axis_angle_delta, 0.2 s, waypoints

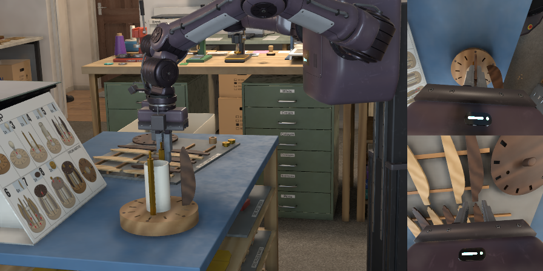R 517 -404 66, 0 0 -100, -55 -83 0, 31. L 542 133 139, 0 0 -100, -92 39 0, 4. Base. Camera 668 1697 574, -14 -96 -24, -99 15 -4

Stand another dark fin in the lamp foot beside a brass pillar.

left position: 0.0 0.0 -0.5; rotation: -0.94 0.33 0.07 0.2; gripper: 0.0
base: 0.0 0.0 0.0
